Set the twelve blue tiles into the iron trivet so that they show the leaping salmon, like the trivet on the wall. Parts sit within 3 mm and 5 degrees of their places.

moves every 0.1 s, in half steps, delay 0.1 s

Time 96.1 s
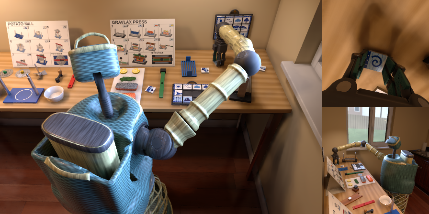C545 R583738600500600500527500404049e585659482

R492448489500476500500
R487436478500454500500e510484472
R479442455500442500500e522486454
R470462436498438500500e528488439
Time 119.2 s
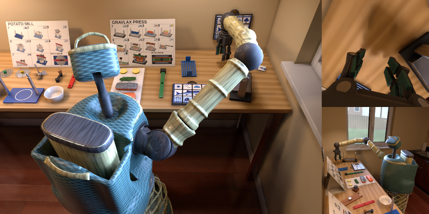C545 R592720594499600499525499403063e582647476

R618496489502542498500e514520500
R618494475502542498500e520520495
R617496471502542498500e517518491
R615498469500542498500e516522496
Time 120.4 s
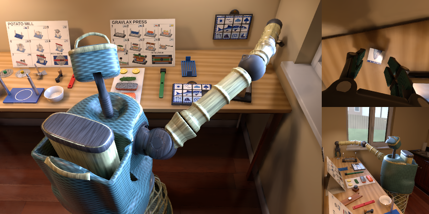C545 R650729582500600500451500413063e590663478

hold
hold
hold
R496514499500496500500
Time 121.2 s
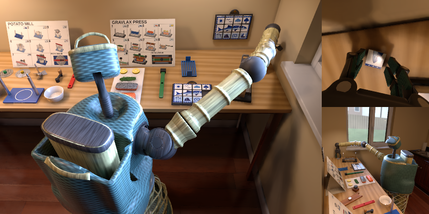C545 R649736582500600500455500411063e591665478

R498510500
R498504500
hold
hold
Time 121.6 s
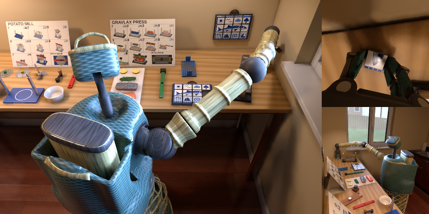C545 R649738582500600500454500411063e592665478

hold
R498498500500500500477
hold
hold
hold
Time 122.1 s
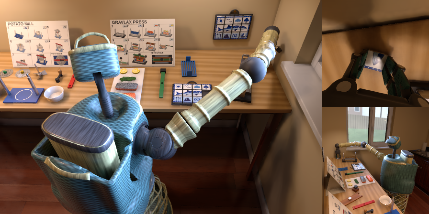C545 R649738582500600500454500411050e592665478

hold
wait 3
R500484500500498500500
R496466501500494500500
R484446500500474500500
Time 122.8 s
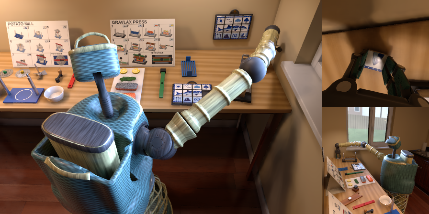C545 R649735582500600500456500410049e591664478

R472434502500454498500e496476486
R448442506500442500500e497474480
R428460506498438500500e497470478
R417478510498436500500
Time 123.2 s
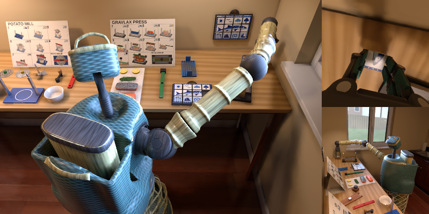C545 R638723583501600500497500400049e590658473

R413490511500436502500
R410498509500436502500
R412500509500436502500e500488486
R413500511500438500500e501494492
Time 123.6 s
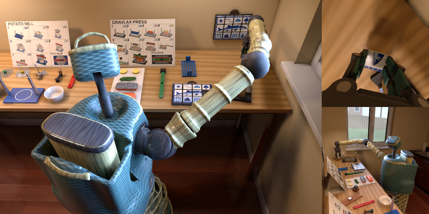C545 R619722586500600500545500411049e590653470

R412498509498438500500e499496494
R410498505498436502500e499494494
R411498499500438502500e503494490
R415500484500436502500e507494479
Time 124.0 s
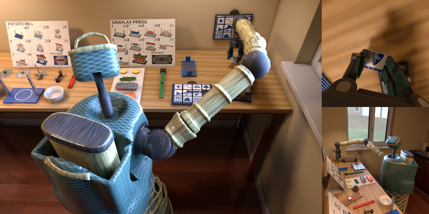C545 R599722587501600500582500442049e589651468

R420500467498436502500e513496468
R430498452498438502500e520498455
R440498438500438502500e526500442
R449498427500436502500e529506435
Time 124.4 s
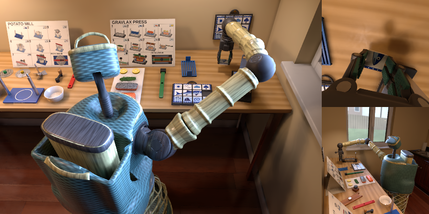C545 R583722577500600501599500488049e593651458

R456498421498436500500e531512433
R458500421498436500500e531516435
R460500423498438502500e527518437
R460500421496438503500e525520438
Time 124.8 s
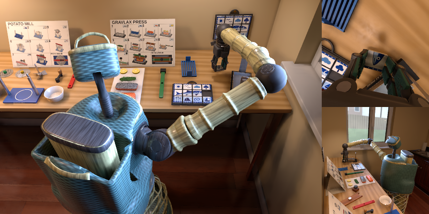C545 R574722560501600501593499537049e600653443

R460500419498436500500e525522438
R460498421498436500500e524524440
R460500419498438502500e522528442
R460500421498438502500e520530445
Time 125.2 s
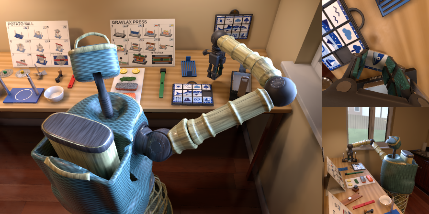C545 R564722542500600501564499577049e605659429

R460504421498436500500e519530447
R460512423496438501500e517532451
R464520431496442501500
R477526453498454502500
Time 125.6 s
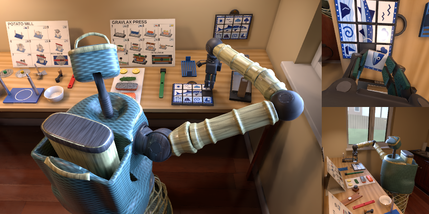C545 R556725526501600501521499598049e608666418

R488530475498470502500
R495524491498486500500
R498514498
R498506498
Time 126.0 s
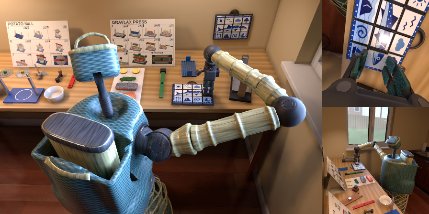C545 R554730522500600500507500600049e609668416

hold
hold
hold
R500506502
R500514502
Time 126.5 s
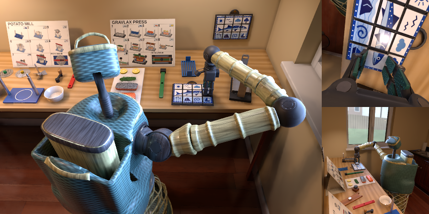C545 R554730522500600500508500600049e610669416

R498516500
R498514500
R500508500
R500504500
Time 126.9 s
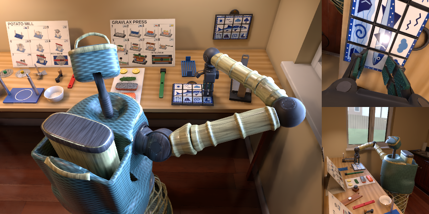C545 R554734523500600500508500600049e610670417

hold
hold
R498500500500498500513
hold
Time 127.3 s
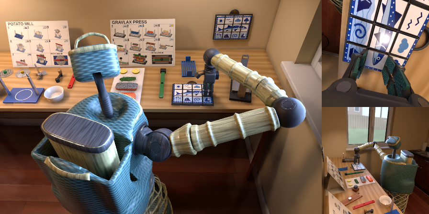C545 R554734522500600500507500600056e610670417

hold
R500500500
hold
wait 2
R498484500500500500538
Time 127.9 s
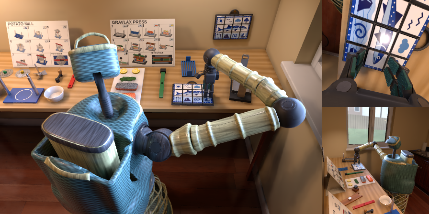C545 R554734522500600500507500600063e610670417

R492466501
R466444505e490472516
R439428509e481454533
R417424514e470438545
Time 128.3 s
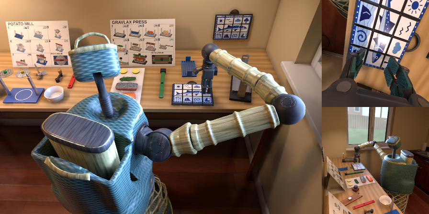C545 R548723524500600500507500600063e608663420

R411426513
R427442511
R451460507
R470478504
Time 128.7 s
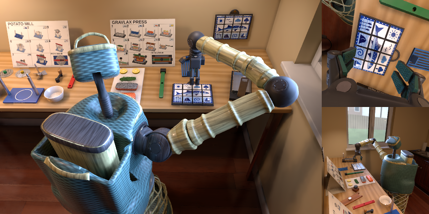C545 R532710526501600500507500600101e601651428

R484488502
R494494501
R498498500
hold
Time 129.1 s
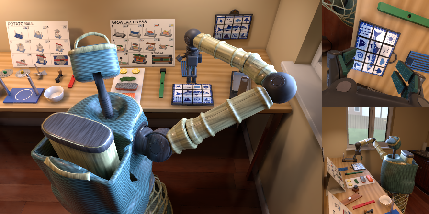C545 R530708526500600500507500600101e600649429

hold
hold
hold
hold
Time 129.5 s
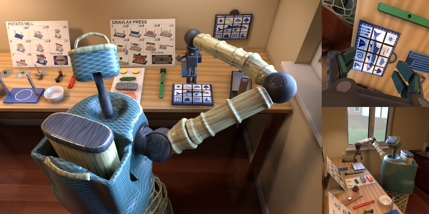C545 R530708526500600500507500600101e600649429

hold
hold
hold
hold
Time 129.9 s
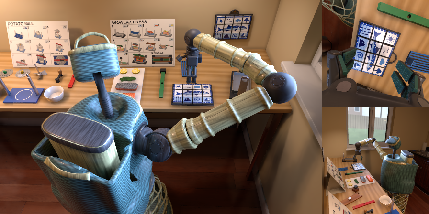C545 R530708526500600500507500600101e600649429

done
